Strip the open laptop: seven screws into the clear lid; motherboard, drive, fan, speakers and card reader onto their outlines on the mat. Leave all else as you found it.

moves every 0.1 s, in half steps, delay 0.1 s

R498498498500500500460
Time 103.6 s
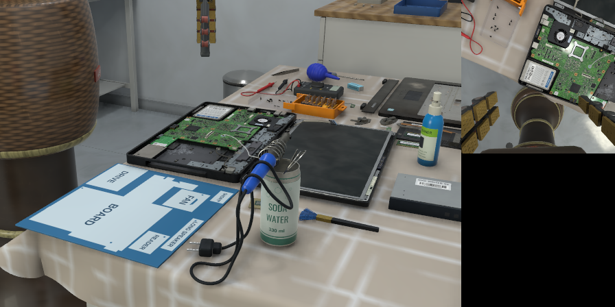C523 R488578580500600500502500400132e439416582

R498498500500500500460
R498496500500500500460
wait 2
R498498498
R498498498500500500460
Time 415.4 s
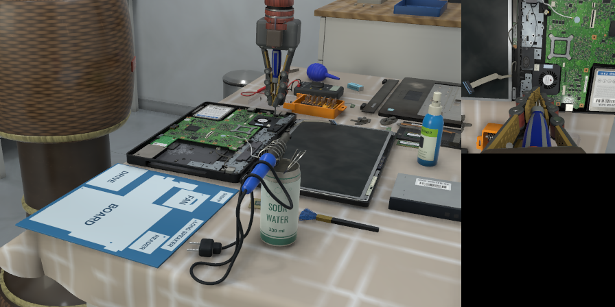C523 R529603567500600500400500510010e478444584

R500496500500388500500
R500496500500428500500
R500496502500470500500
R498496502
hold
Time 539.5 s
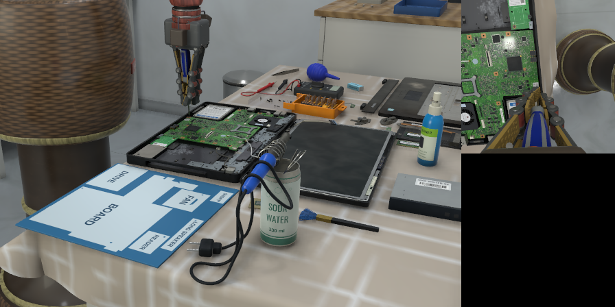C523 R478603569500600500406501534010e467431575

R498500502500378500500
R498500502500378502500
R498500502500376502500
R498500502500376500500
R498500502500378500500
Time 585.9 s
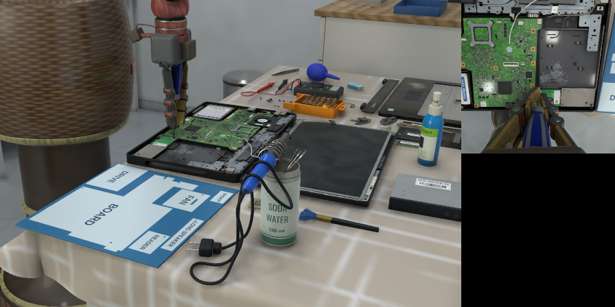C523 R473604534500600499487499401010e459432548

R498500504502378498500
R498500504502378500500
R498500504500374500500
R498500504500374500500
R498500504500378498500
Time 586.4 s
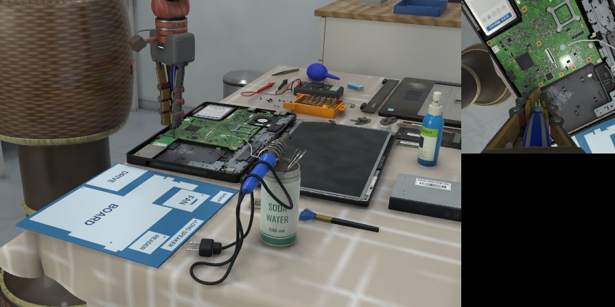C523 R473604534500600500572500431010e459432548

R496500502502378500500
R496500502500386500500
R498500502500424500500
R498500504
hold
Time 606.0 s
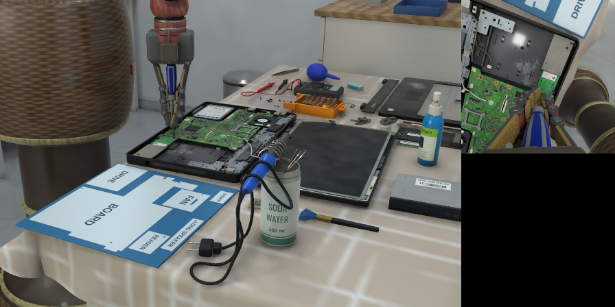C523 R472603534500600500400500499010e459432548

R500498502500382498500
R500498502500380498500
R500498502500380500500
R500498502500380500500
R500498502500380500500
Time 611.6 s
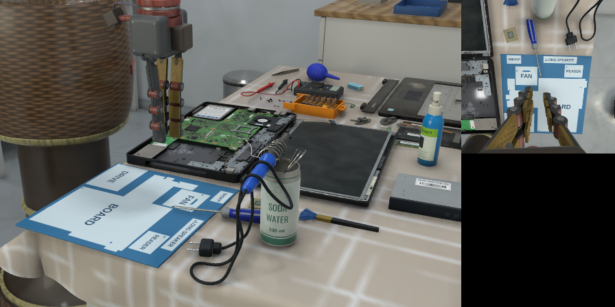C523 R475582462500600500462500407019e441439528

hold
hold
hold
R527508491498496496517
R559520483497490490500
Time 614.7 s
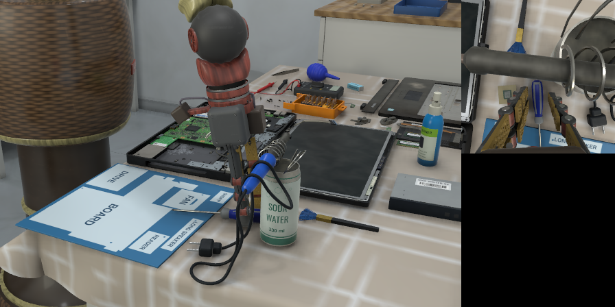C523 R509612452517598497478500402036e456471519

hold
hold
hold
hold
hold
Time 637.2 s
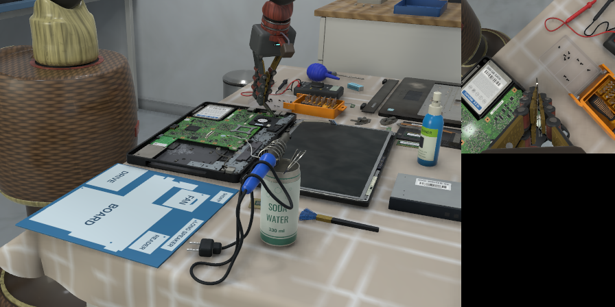C523 R521605583489596527593500538003e463461587

R500484500
R498488500
hold
hold
hold
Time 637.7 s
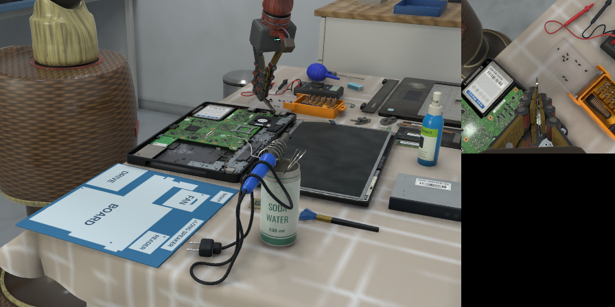C523 R522603583489596527593500538003e462460588

R500494530494468496500
R501492560488436491500
R503498586483410485500
R503506594485402483500
R501512586489410483500
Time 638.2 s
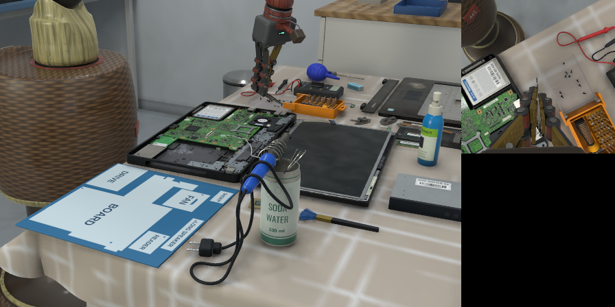C523 R522603593486598516573500569003e462459597

R500516568493428486500
R500522540499454490500
R501522518500478494500
R500526504502494496500
R498526500
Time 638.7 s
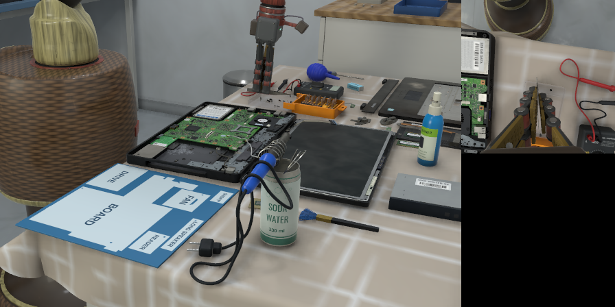C523 R523608608491600502526501597003e463459608

R498516498500500500500
R498504498
hold
hold
R498502498500500498510
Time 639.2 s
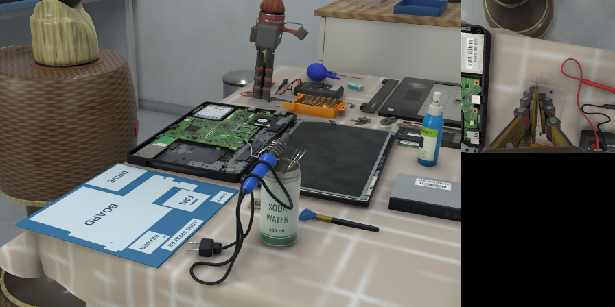C523 R523611608491600502525500597003e464461608

R498502498500500498509
hold
hold
hold
hold
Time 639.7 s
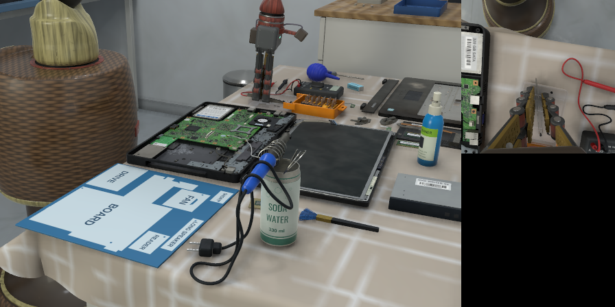C523 R523612608492600502525500597012e464461608

R498494498502500502500
R500496498502500508500
R500496498504500508495
R500498500
hold
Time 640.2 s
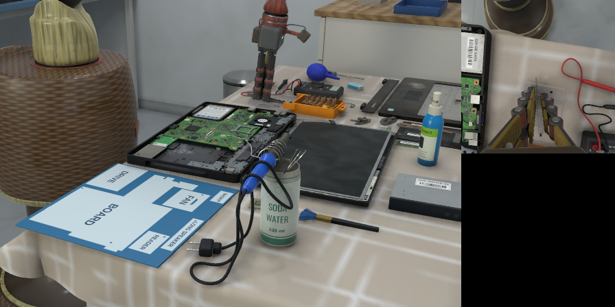C523 R524612608488599504525499597006e466462608

hold
hold
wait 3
R498498496
hold
hold
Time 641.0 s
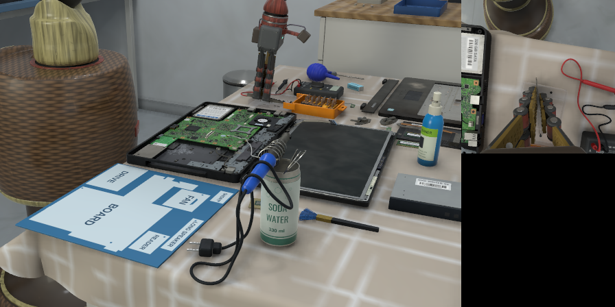C523 R524612608488599504525499597005e466462607

hold
R498496498500500500508
hold
hold
hold
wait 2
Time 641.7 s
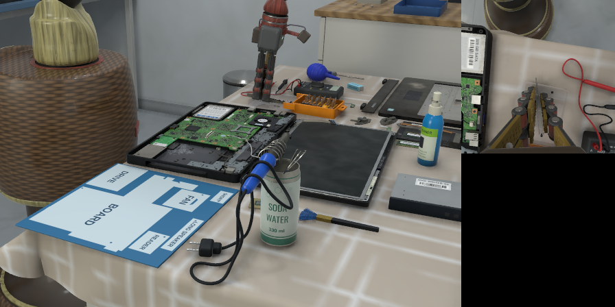C523 R524612607488599504525499597011e466462607

R498498500500500500494
hold
hold
hold
hold
hold
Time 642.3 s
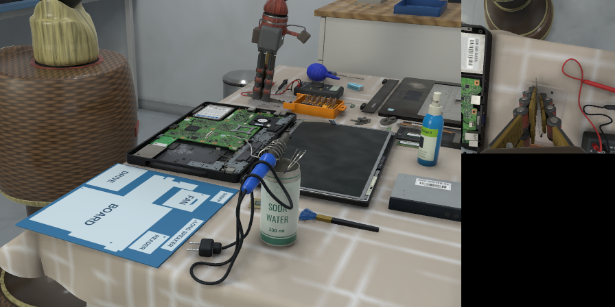C523 R524612608487599504525499597004e466462607

hold
hold
R498496498500500500508
hold
hold
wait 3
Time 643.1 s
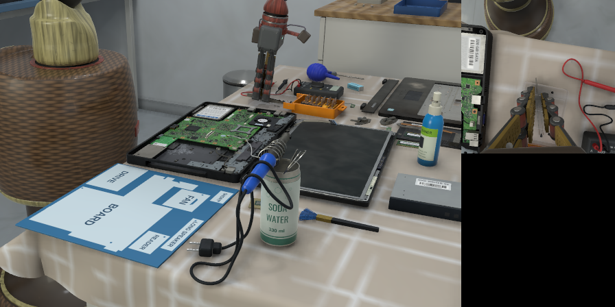C523 R523612607487599504525500597012e466462607

R498498500500500500495
hold
hold
hold
hold
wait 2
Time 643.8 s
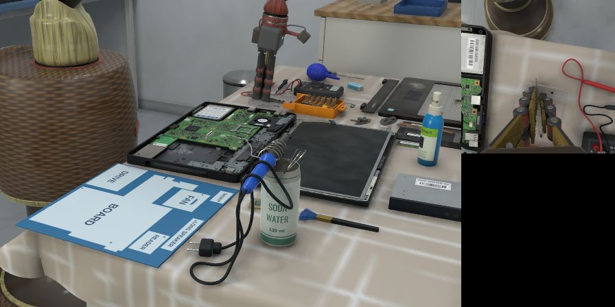C523 R523612608487599504525500597005e466462607

hold
R500496498500500500507
hold
hold
hold
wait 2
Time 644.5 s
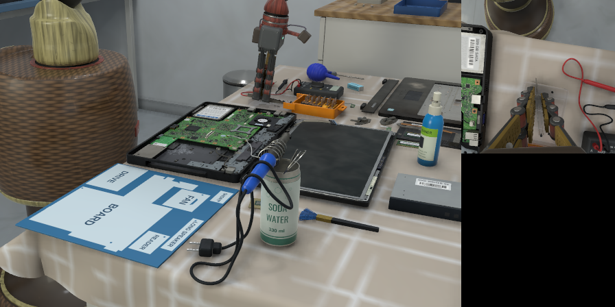C523 R524612607487599504525500597012e466462607

R498498500500500500495
hold
hold
hold
hold
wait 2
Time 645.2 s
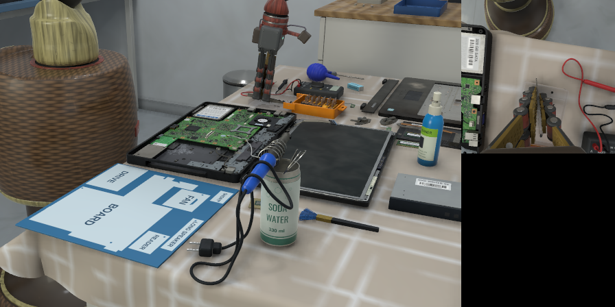C523 R524612608487599504525500597005e466462607

hold
R494476500
R490454499500504500500
R486434493500524500500
R483434483500548502500
R494454470502578502500
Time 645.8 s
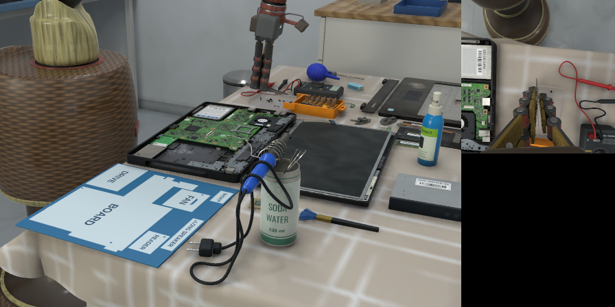C523 R522603607488599505535500594005e461458607

R500482460504600504500
R505500454504614504500
R507502454504616504500
R507498454504616502500
R505496454504614500500
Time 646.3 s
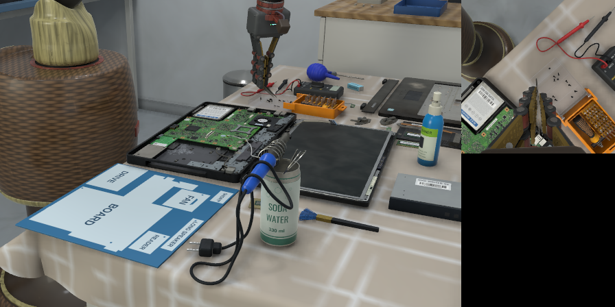C523 R522600597495598517595500530005e456455599

R507496454504614500500
R505498454504614500500
R507500454502616498500
R505500454502614498500
R507498454502612496500
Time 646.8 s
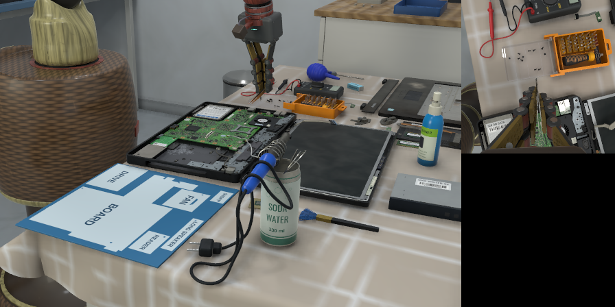C523 R524600585514598516576500435005e450453594

R507498454502610496500
R504496460500598496500
R504496466500584498500
R502498470500576498500
R502498472498572498500
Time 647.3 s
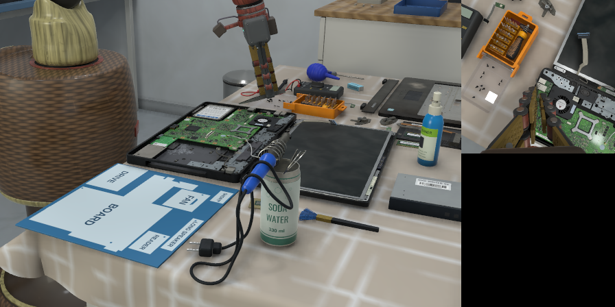C523 R525600575525597501501501400005e447450593

R501498474498568498500
R503498474498564498500
R501498474498566498500
R502496472498570498500
R502496470498574498500
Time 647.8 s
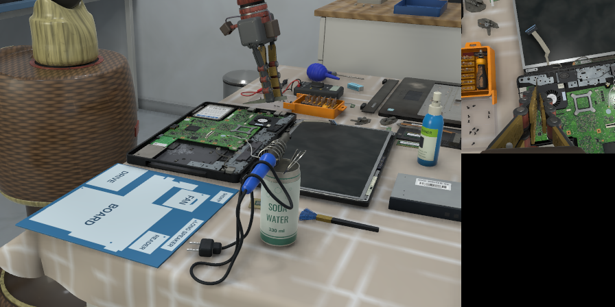C523 R526601568522596486445500416005e449451595

R502498468498576498500
R500504470496578498500
R499510474496572498500
R497520486498550498500
R496524496500524500500
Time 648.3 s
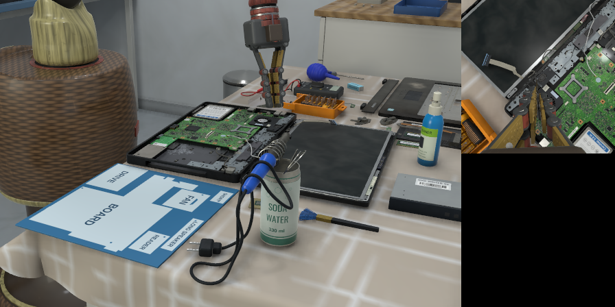C523 R527603560510596473405500468005e455456595

R496516502
hold
hold
hold
hold
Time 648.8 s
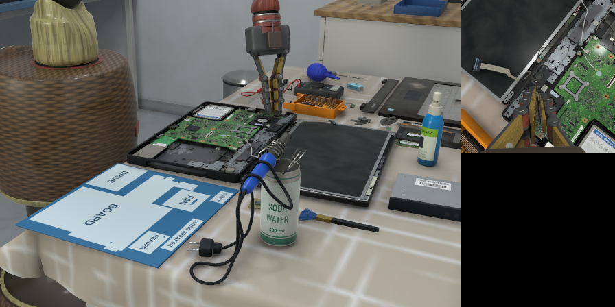C523 R526605560509596473405500470005e457458595

hold
R498496502
hold
R498496502
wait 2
R500500500
R500502500
R500504500
R498502500
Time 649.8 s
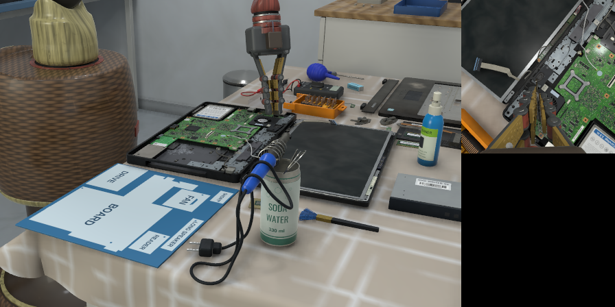C523 R526606561509596473405500470005e457458595

R498500502
R496500506
hold
hold
hold
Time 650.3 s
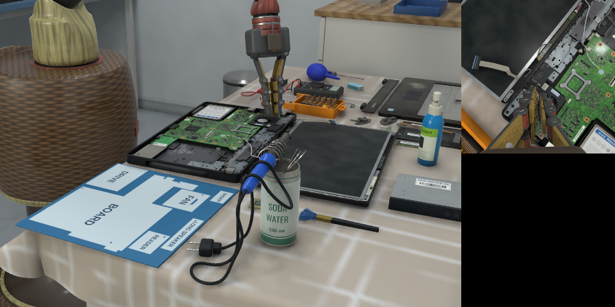C523 R526607561509596473405500470005e457458595

R498496500500500500495
hold
hold
hold
hold
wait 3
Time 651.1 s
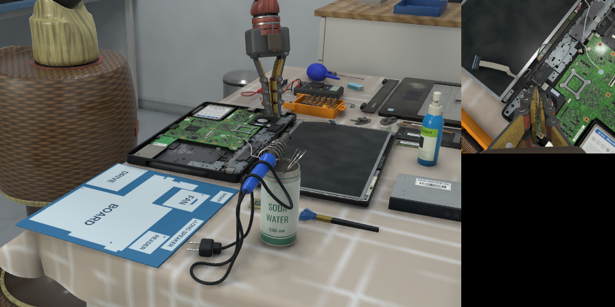C523 R526607561509596473405500470002e457458595

hold
hold
hold
R498494500
R498492500
R500488500
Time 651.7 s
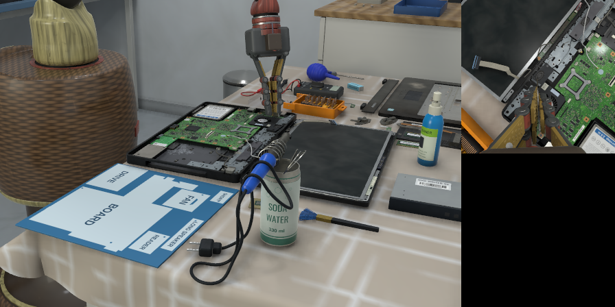C523 R526607561509596473405500470001e457458595

R500486502
R500482502
R498484500
R498488500
hold
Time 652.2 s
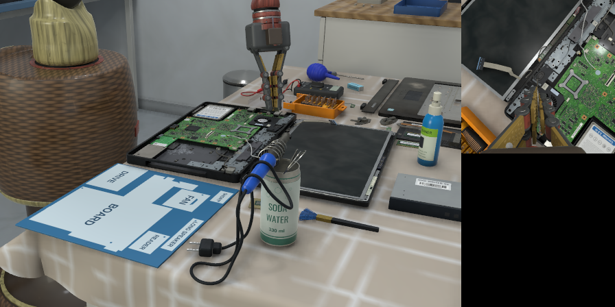C523 R526603561509596473405500470001e455457596

hold
hold
R497480512500474500500
R497464522502446500500
R496466530504428500500
R494486530504424502500
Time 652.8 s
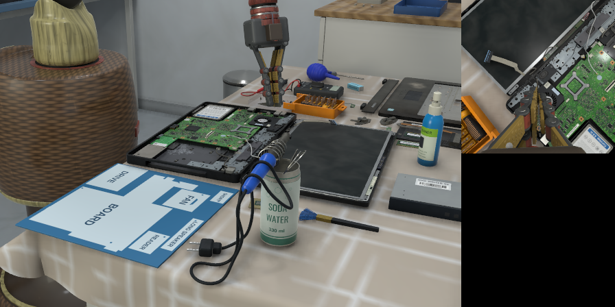C523 R526599564515596476414500448001e450452597

R496500530504424504500
R498500530504426504500
R496498530502428502500
R494496528502428502500
R494498530502426504500
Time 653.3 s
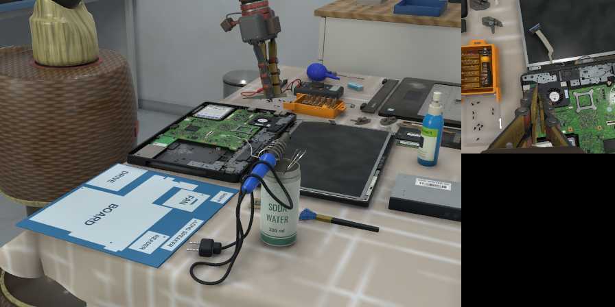C523 R526599572523597490463500407001e448449596

R496498530502424504500
R496500532500422504500
R494498534500414504500
R492498540500400506500
R494498544498390506500e522512499
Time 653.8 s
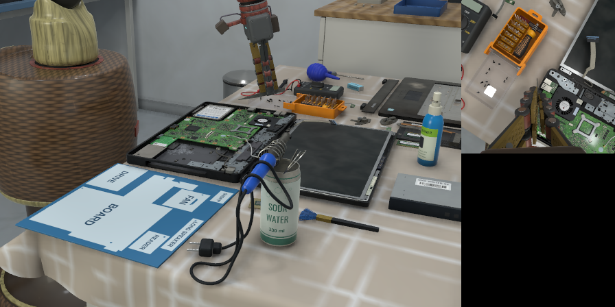C523 R525600580520598506531500405001e449451594

R493498548498386504500e528512504
R493498548496384502500e530512510
R491498546496384502500e527514514
R491498546494384502500e527514520
R491500546494384502500e525514523
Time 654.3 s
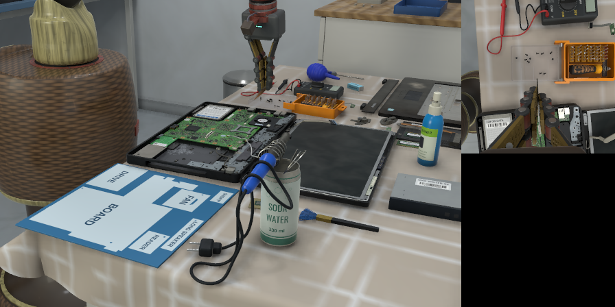C523 R524600592504599515597500475001e454453597

R494498544494384500500e523512527
R492498544496384498500e518510529
R494500544496388496500e516508531
R494506542496392496500e514508531
R494522532498418496500e523514523
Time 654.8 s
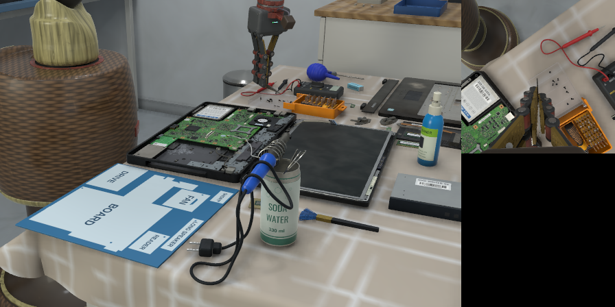C523 R523601603493599507573500568001e457455605

R495542516500454498500
R498550504
R498544498
R498524498500500498500
R496508498
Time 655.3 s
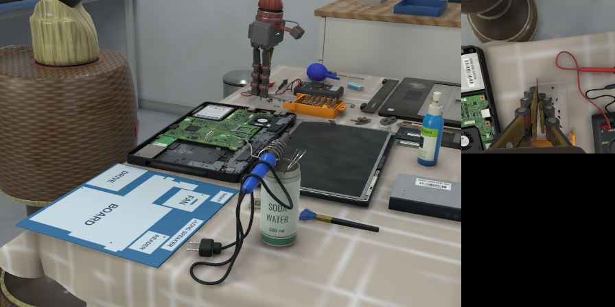C523 R522611606492600504550500587001e464459606

hold
hold
R498500500500500500511
hold
hold
hold
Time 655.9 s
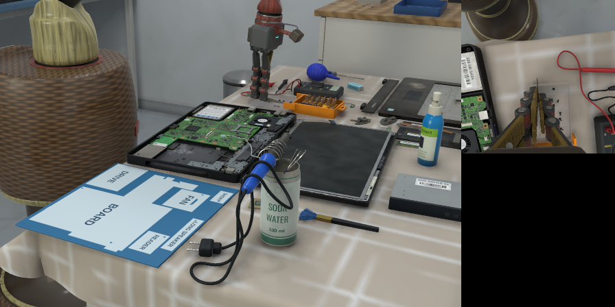C523 R522611606493600504550500587001e464460607

hold
R498498500500500500500
R496498498
hold
hold
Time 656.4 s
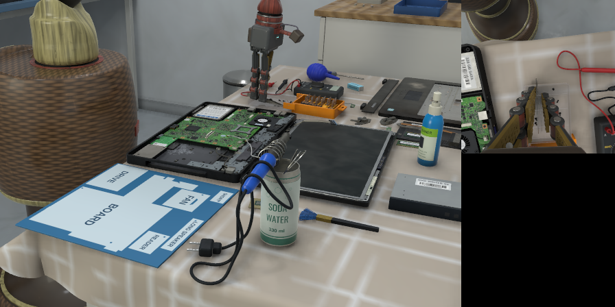C523 R522611606492600504550500587012e464460607

R498498500502500504500
R500498500506500508495
hold
hold
hold
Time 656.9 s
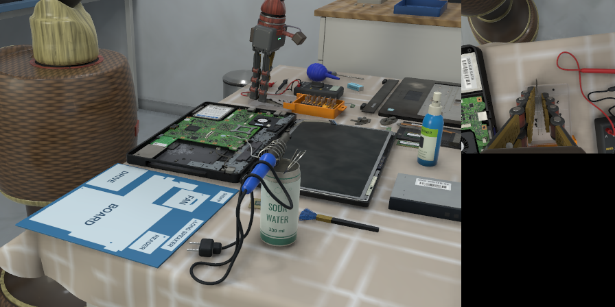C523 R523612606489599507550500587012e465461606

hold
hold
hold
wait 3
R498496496
hold
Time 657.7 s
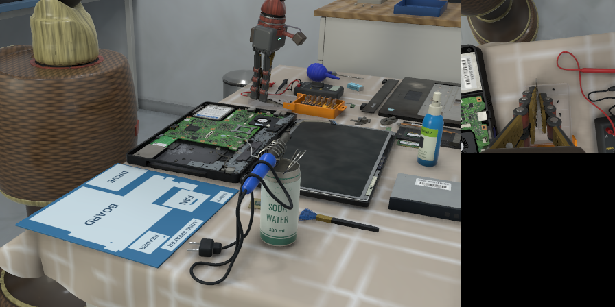C523 R523612606489599507550500587005e465461606

hold
hold
R498498500500500500507
hold
hold
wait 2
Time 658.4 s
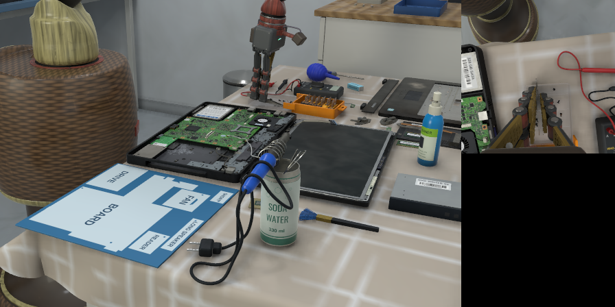C523 R522612606489599507550500587009e465461606

R498498498
R498498498500500500495
hold
hold
hold
hold
